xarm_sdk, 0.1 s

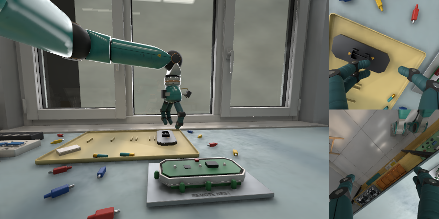R 346 -270 237, 0 0 -100, 0 100 0, 126, tips 0 -75 146, 12 74 147, -12 74 147. L 582 302 76, 2 0 -100, -52 -86 -1, 57, tips 0 38 136, 12 -36 136, -12 -36 136. Base. Head 34 6. Camera 163 52 184, 82 56 -10, 56 -83 0
right.set_servo_cartesian([346.4, -269.7, 236.9, -180.0, 0.1, -180.0])
right.set_gripper_position(850)
right.move_thumb(0.0, -74.9, 145.6)
right.move_index(11.5, 73.6, 146.7)
right.move_middle(-11.5, 73.6, 146.7)
left.set_servo_cartesian([582.4, 301.9, 76.2, -179.2, -0.9, -31.0])
left.set_gripper_position(381)
left.move_thumb(0.0, 37.6, 135.7)
left.move_index(11.5, -35.8, 136.2)
left.move_middle(-11.5, -36.3, 136.2)
base.move(0.0, 0.0, 0.0)
head.move(34.3, 5.7)

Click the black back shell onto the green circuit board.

right.set_servo_cartesian([346.6, -269.8, 236.9, -180.0, 0.1, -180.0])
left.set_servo_cartesian([611.6, 342.4, 69.2, -179.0, -0.4, -43.1])
left.set_gripper_position(384)
left.move_thumb(0.0, 37.7, 135.7)
left.move_index(11.5, -36.1, 136.3)
left.move_middle(-11.5, -36.6, 136.3)
base.move(-0.1, 0.0, 0.0)
